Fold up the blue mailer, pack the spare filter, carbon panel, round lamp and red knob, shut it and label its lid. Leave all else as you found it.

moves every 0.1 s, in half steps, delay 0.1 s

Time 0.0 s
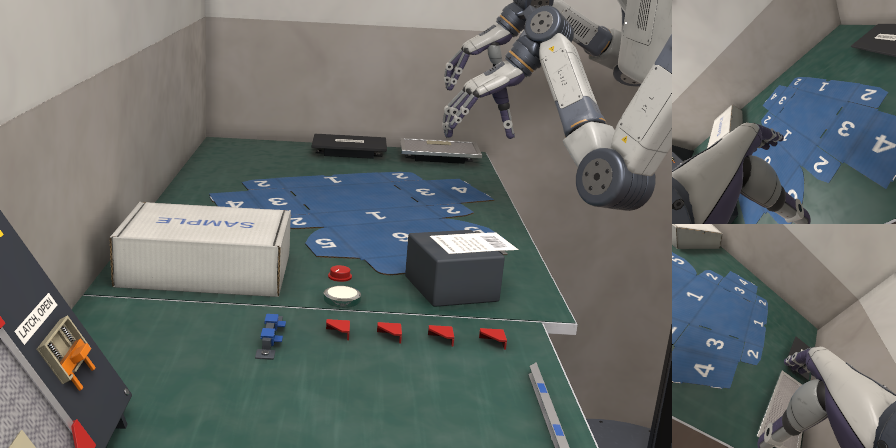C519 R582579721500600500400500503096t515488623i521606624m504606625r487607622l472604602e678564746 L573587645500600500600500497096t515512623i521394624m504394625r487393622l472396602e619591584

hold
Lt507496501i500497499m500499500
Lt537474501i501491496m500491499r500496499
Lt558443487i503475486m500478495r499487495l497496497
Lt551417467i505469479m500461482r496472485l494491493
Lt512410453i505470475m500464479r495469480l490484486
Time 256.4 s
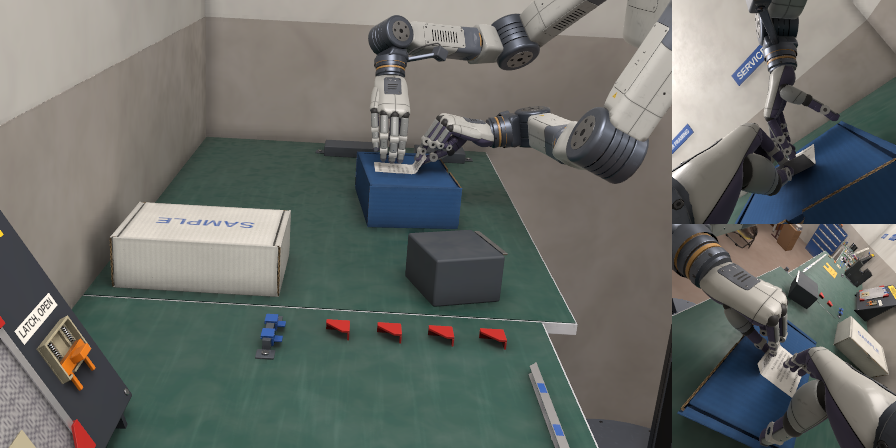C519 R535603665500599514504514401093t514493624i521600626m504602625r487601622l472601604e600555723 L548604653436577495576564506000t515458623i517449625m506455563r490457556l478459551e610575574

R500516502 L500502500
hold
hold
Rm499501501
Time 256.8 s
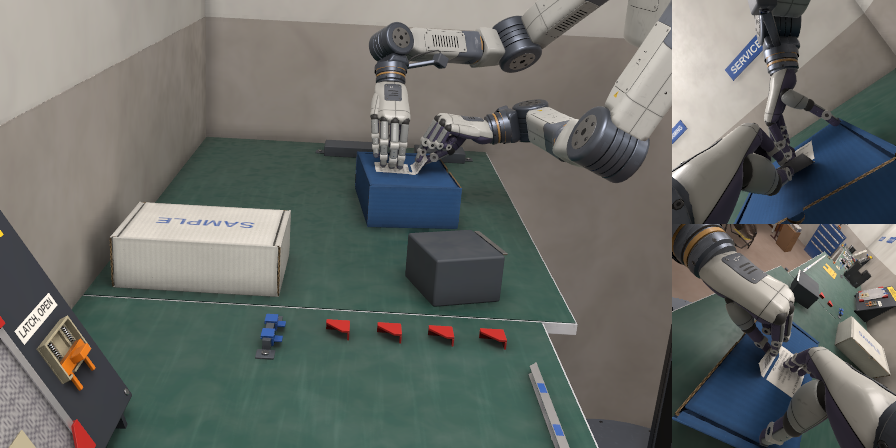C519 R535605665499599512504512401093t514493624i521600626m504601624r487601622l472601604e601556723 L548604653437578495577563506000t515458623i517448625m506455563r490457556l478459551e610575574

Rm499501502
L496500500
hold
hold
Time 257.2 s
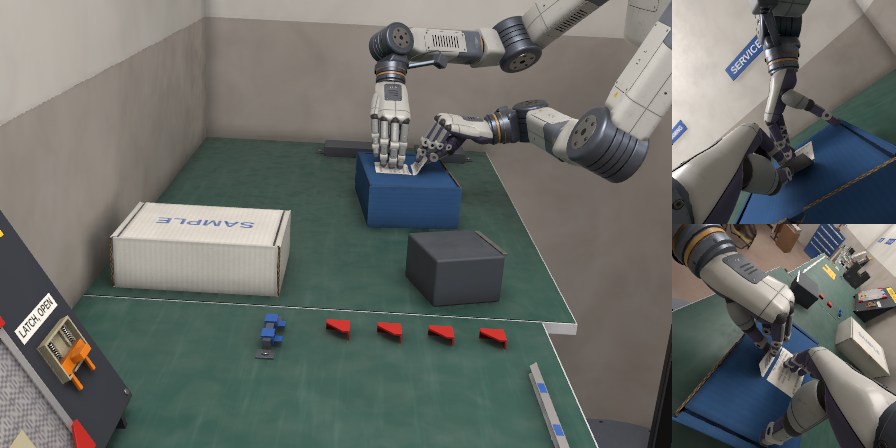C519 R535605665499599512504512401093t514493624i521600626m504600625r487601622l472601604e601556723 L548604653437577495577563506000t515458623i517448625m506455563r490457556l478459551e610575574

hold
Lt502493497i502511495
R500512504m499502501 Lt500499500i500501500
Lt500502500i500498500
Lt500504500i499496500
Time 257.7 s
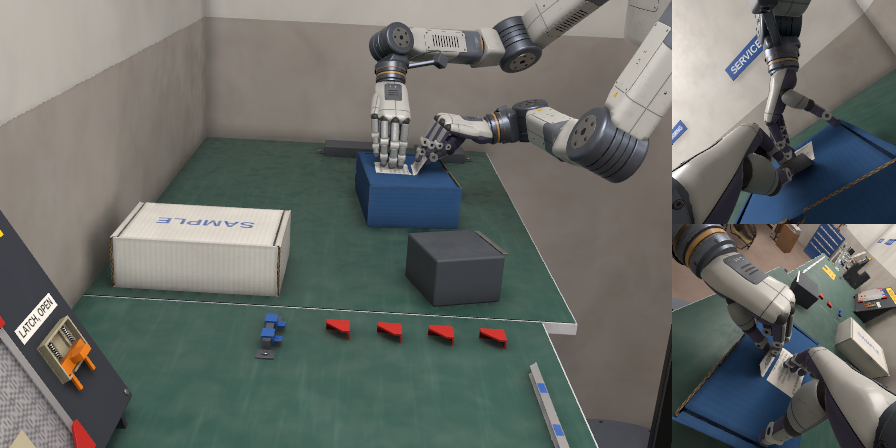C519 R535605665499599512504512401093t514493624i521600626m504600625r487601622l472601604e601556723 L548604653437577495577563506000t515458623i516447626m506455563r490457556l478459551e610575574

Rm500502501 L498502500t500512501i499488499m500501503r500501502l500501502
Lt500520500i498477499m500501506r500504504l501503503
Rm500503501 Lt500522500i498479499r500501505l500502505
Lt501519499i500491499m500501506r500501503l500501503
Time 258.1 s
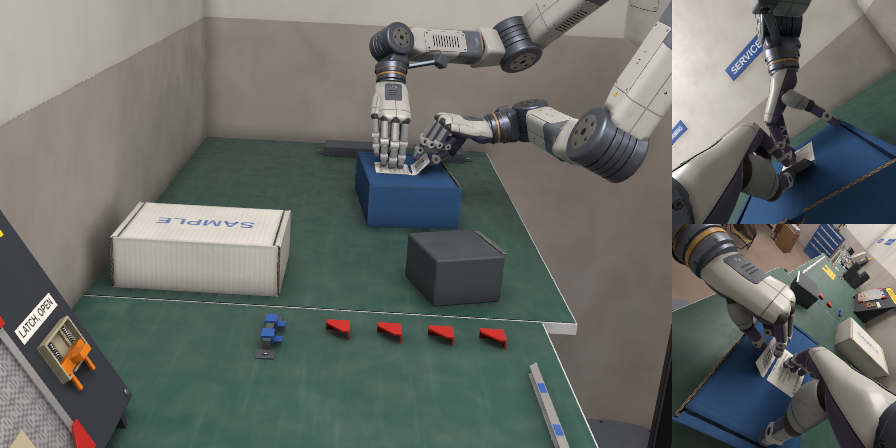C519 R535605665499599512504512401093t514493624i521600626m504601625r487601622l472601604e601556723 L548604653437577495577563506013t515472624i515433625m506456567r490459559l478461553e610575574

Lt500515500i500501500m500499503r500499505l500500502
Lt500514501m500500502l501500502
Lm500500502
Lt500513502m500500502r500500502
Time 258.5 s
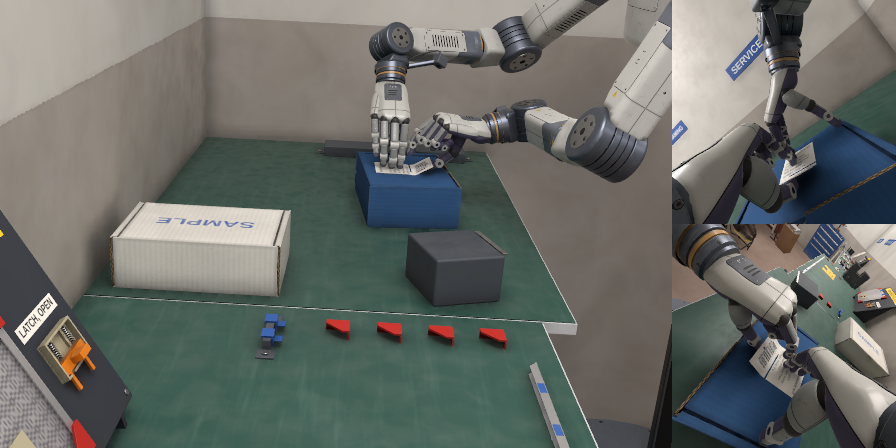C519 R535605665499599512504512401093t514493624i520600626m504601625r487601622l472601604e601556723 L547604653437577495577564507020t515478622i515429625m506456571r490459564l479461557e610575574

R500512502 Lm500500502l500500502
Lm500500502r500501501
Rm499504501 Lt501512502r500501501
Ll500500501
hold
Lt501512502
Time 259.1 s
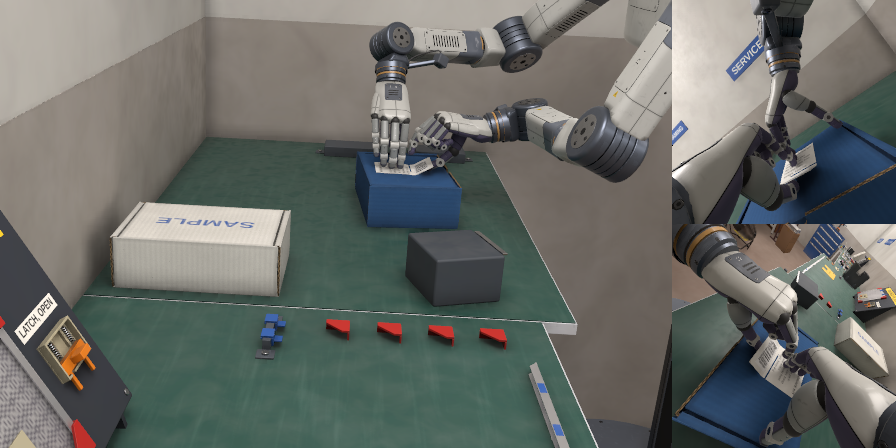C519 R535605665499599512504512401093t514493624i520600626m504600626r487601622l472601604e601556723 L547603653437577495577564507021t515478624i515430625m506456574r490460566l478461559e610575574

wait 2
Rm500505500
hold
L502508502
L508506501
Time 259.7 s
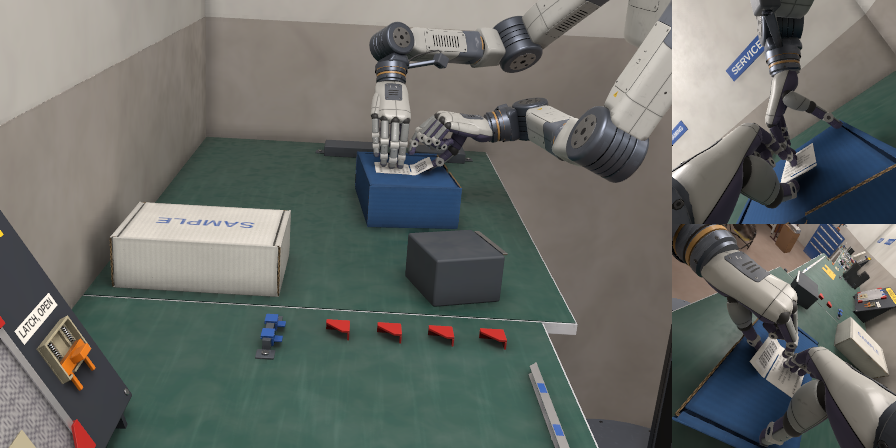C519 R535605665499599512504512401093t514493624i520600626m504601625r487601622l472601604e601556723 L548603653437577495577564507020t515478625i515430625m506456574r490460566l478461559e610575574

L516502502
L526498501
L534492502498500502500t500510500
L540486499499500508500
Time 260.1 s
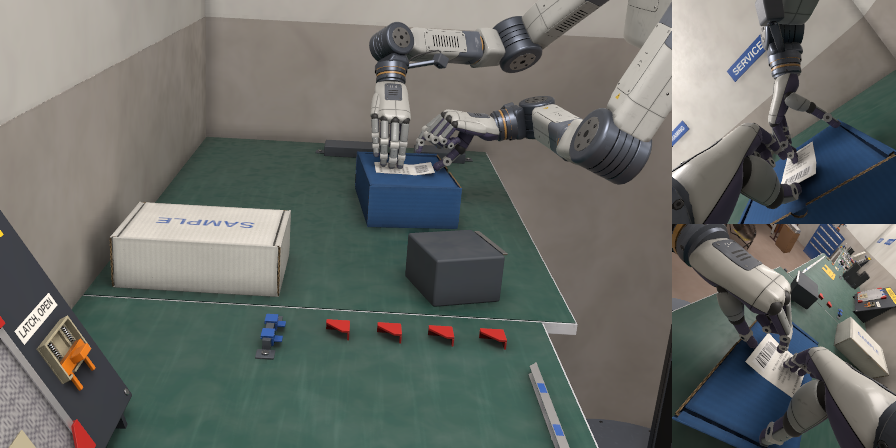C519 R535605665499599512504512401093t514493624i520600626m504601625r487601622l472601604e601556723 L553602653436577495577564506028t516485626i515430625m506456574r490460566l478461559e612576574

L534486498499500508500t499503499
Rm499505500 Lt499491499
L502500498500500502500t499488499
hold
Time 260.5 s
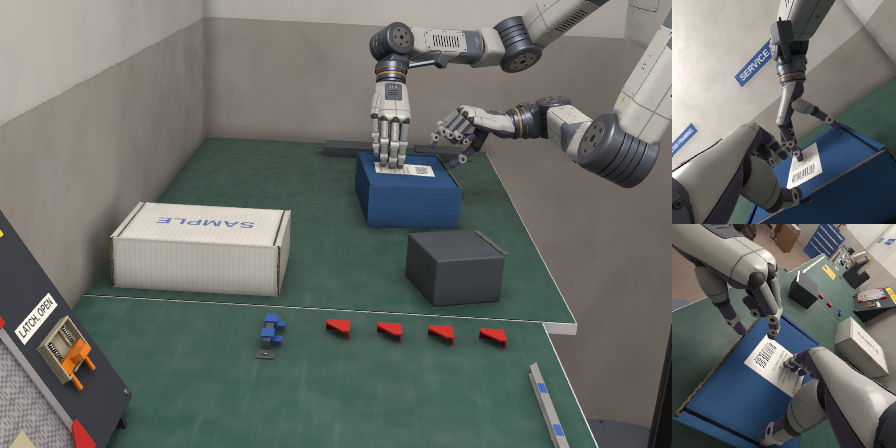C519 R535605665499599512504512401093t514493624i520600626m504601625r487601622l472601604e601556723 L557600653433574495574567506024t515482625i515430625m506456574r490460566l478461559e614577573

L498502500t500494500
R500510502 L500496498t500506500i500492500
R500494502 L514476482499500504500t500519500i500480500
R502480502 L529456460499500508500t501527501i500471500e499500462
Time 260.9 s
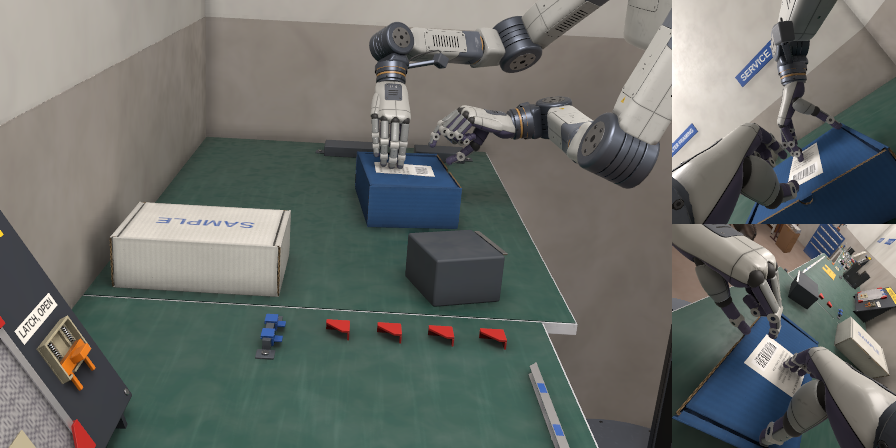C519 R535604665499599512504512401094t514493624i520600626m503603625r487601622l472601604e601555723 L558598652432574495573568506030t515484625i515422626m506456574r490460566l478461559e615577572

R522478501m500502500 L534446435499500510500t500522500e500496436
R545486506m501497500 L526450416499498508500t500514499i500488499e502492419
R560494509m501496500 L516456405e503486409
R556498509 L508462404e502480405
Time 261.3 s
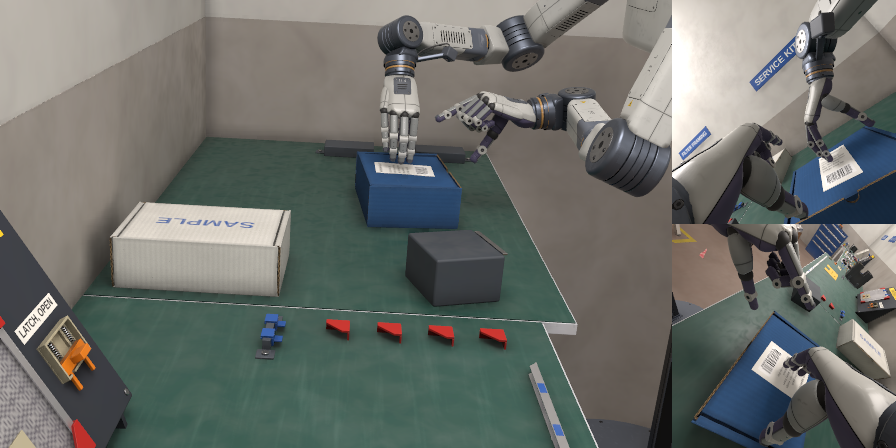C519 R543601666499599514504514401094t514493624i520600626m504603625r487601622l472601604e606556728 L564587635429570495570571506065t515507625i515399625m506456574r490460566l478461559e615575556

R533510506m500498500 L499466409500500502500e503474409
R510524503 L494472418e504474419
R502526500 L494484448e502482451
R500520500
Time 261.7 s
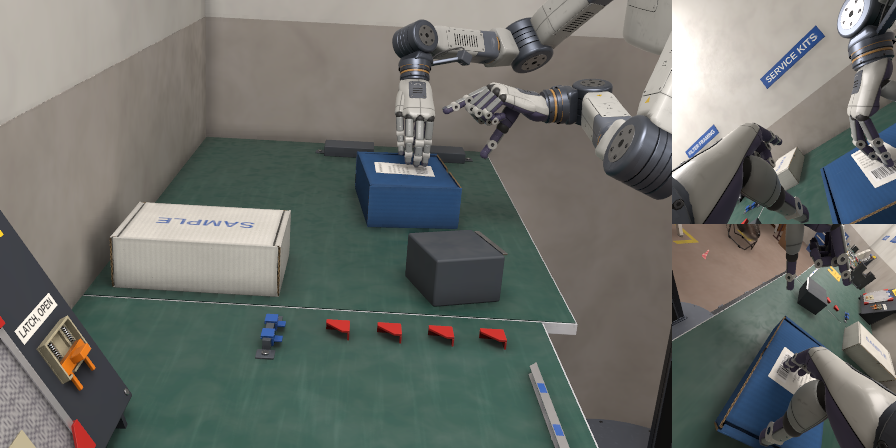C519 R547605667500599514504514401093t514493624i520600626m504601625r487601622l472601604e609557730 L563582619428569495569572506066t515508624i515399625m506456574r490460566l478461559e615570540

R500512502 L500500500
R500506504
R500490502
R494476501
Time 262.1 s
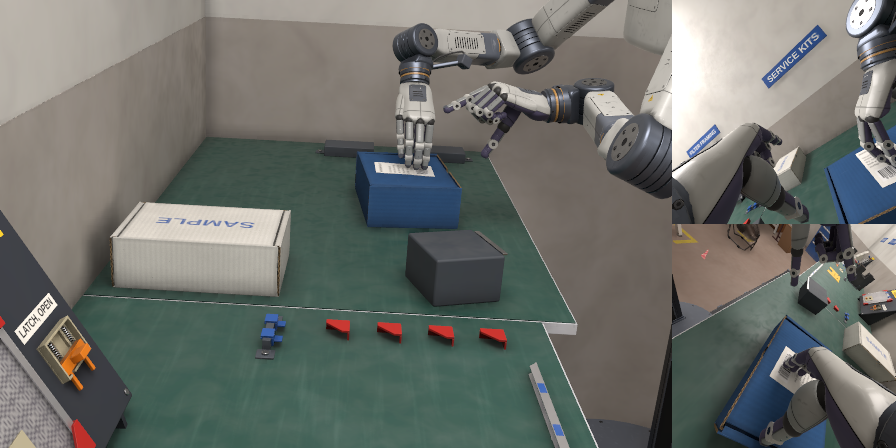C519 R547604667499599513504513401093t514493624i520600626m504602625r487601622l472601604e610557730 L563581619428569495569572506066t515508624i515399625m506456574r490460566l478461559e615570540

R463474497
R433484494
R416494492
R418498492
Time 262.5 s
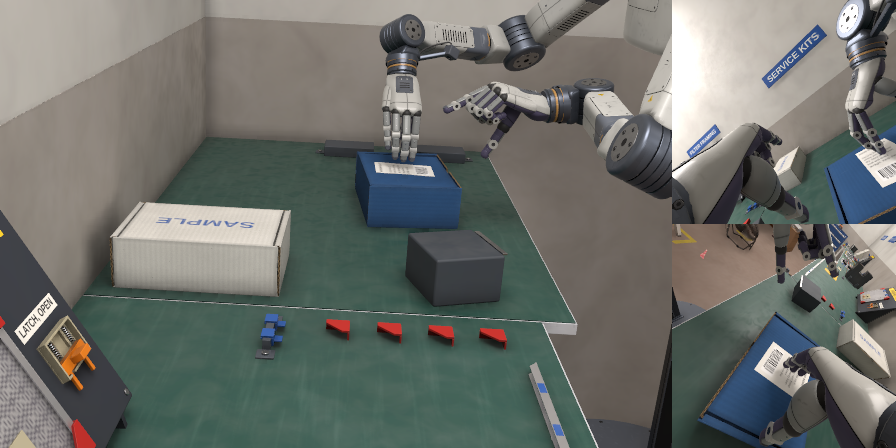C519 R536601666500599514504514401093t514493624i520600626m504601625r487601622l472601604e601554724 L563581619428569495569572506066t515508624i515399625m506456574r490460566l478461559e615570540

R447510495
R480522499
R500526500
R502520502
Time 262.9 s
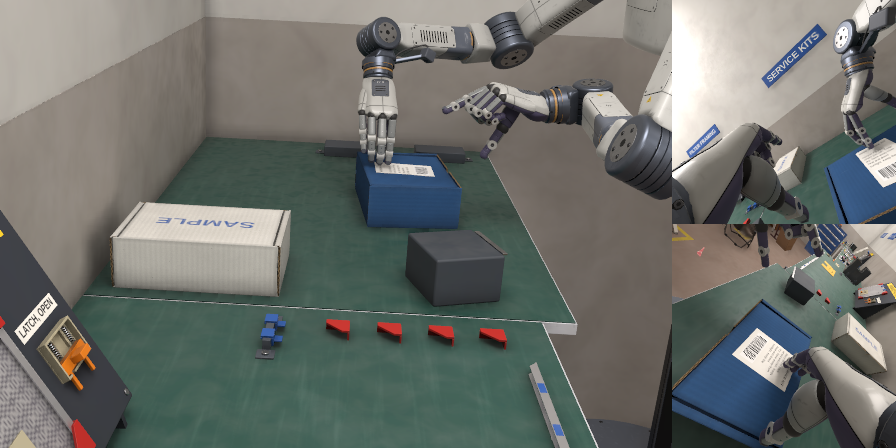C519 R529604665500599514504514401093t514493624i520600626m504601625r487601622l472601604e596554719 L563581619428569495569572506066t515508624i515399625m506456574r490460566l478461559e615570540

R500512500
R500506500
R500490502
R501470506
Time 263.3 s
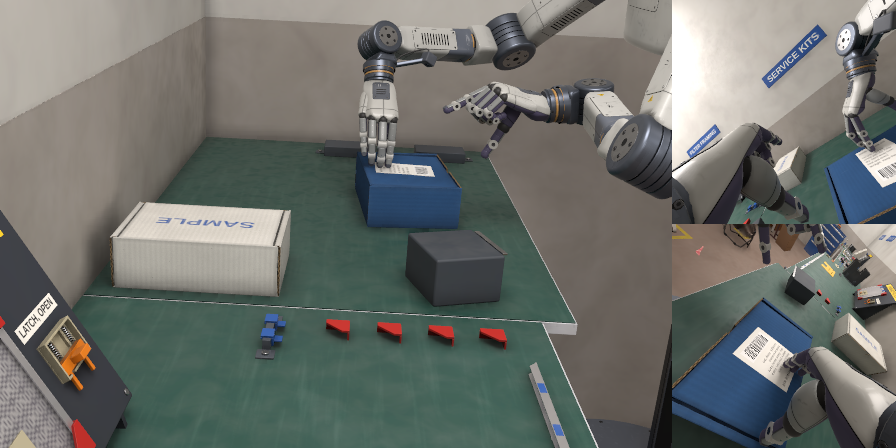C519 R529604665499599513504513401093t514493624i520600626m504601625r487601622l472601604e597554720 L563582619428569495569572506066t515508624i515399625m506456574r490460566l478461559e615570540

R505442526
R512424547
R517430554
R516448548
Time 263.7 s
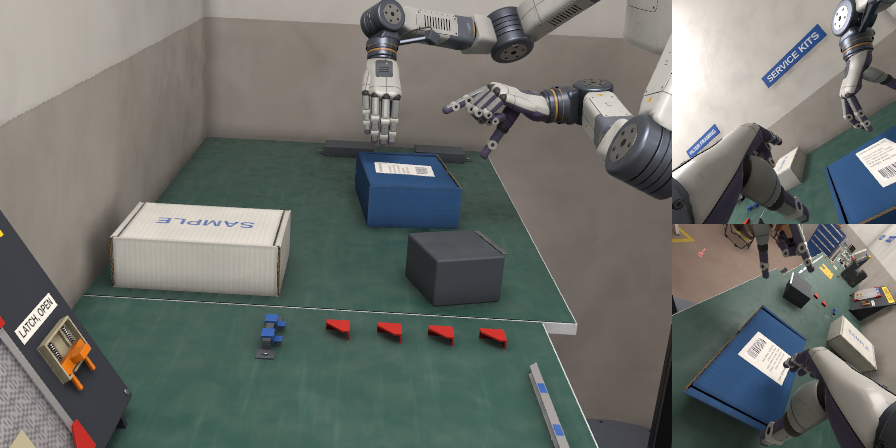C519 R531591673499599514504514401093t514493624i520600626m504601625r487601622l472601604e598550727 L563581619428569495569572506066t515508624i515399625m506456574r490460566l478461559e615570540

R516458544
R513462541
R509476525 L500500500
hold
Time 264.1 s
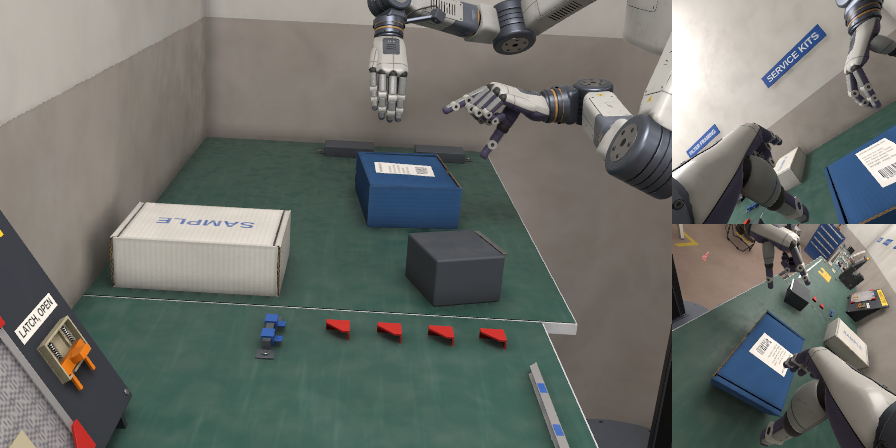C519 R534583681499599514504514401093t514493624i520600626m504601625r487601622l472601604e601547733 L563581619428569495569572506066t515508624i515399625m506456574r490460566l478461559e615570540

R500500500
hold
hold
hold
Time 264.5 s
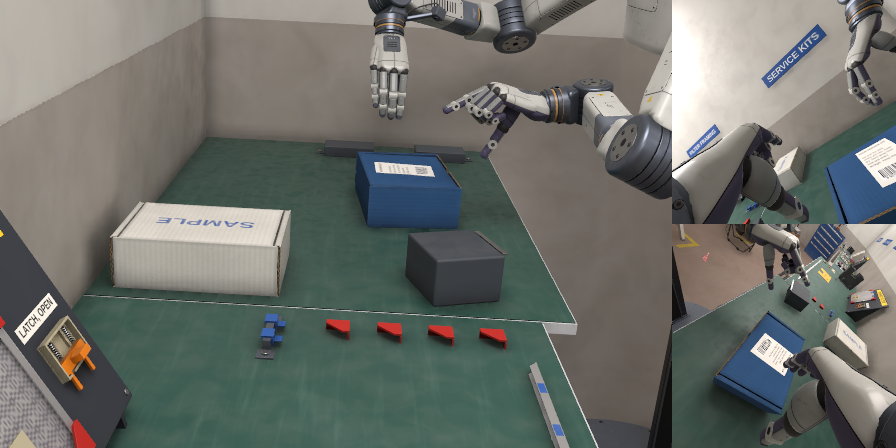C519 R534583681500599514504514401093t514493624i520600626m504601625r487601622l472601604e601547733 L563582619428569495569572506066t515508624i515399625m506456574r490460566l478461559e615570540

hold
hold
hold
hold
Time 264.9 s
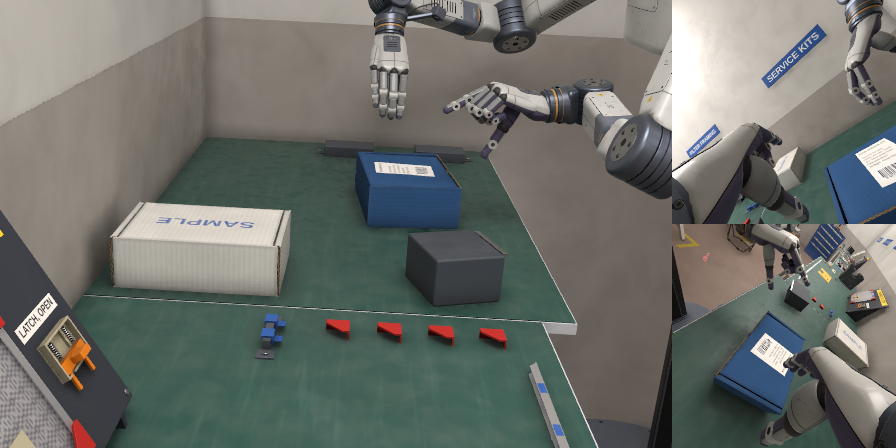C519 R534583681500599514504514401093t514493624i520600626m504601625r487601622l472601604e601547733 L563581619428569495569572506066t515508624i515399625m506456574r490460566l478461559e615570540

hold
hold
hold
hold
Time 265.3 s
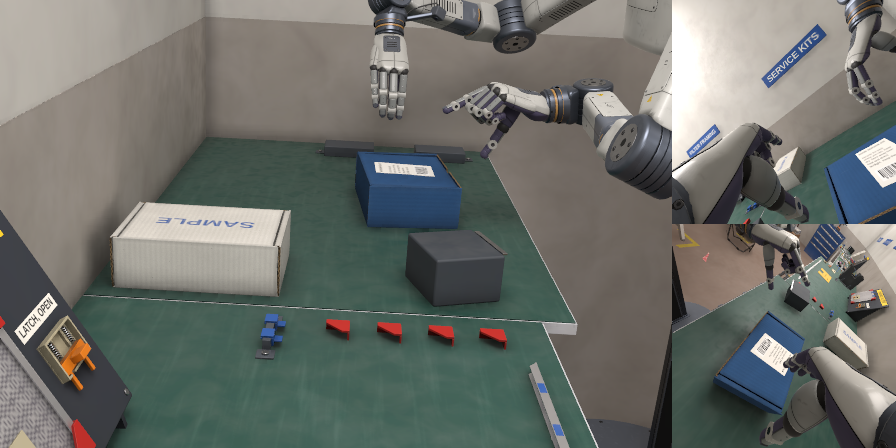C519 R534583681500599514504514401093t514493624i520600626m504601625r487601622l472601604e601547733 L563581619428569495569572506066t515508624i515399625m506456574r490460566l478461559e615570540

done
